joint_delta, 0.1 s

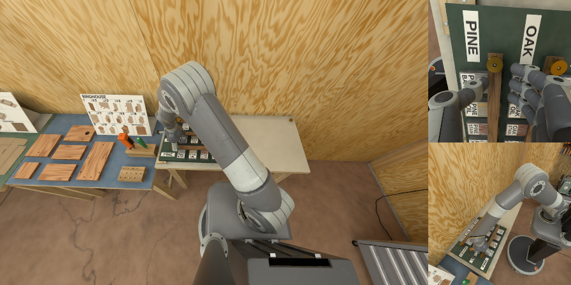R joints -46 46 -2 100 -7 39 33, 459 391 72, 0 0 -100, 100 -2 0, 35, tips 0 -30 175, 30 27 178, 0 28 178, -30 28 178. Torso joints 867. Base. Camera 7 156 879, 50 1 -87, 1 -100 0

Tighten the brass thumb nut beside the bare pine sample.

R471515496465495524519499t500500500i500501500m500500500r500500499 B500500500
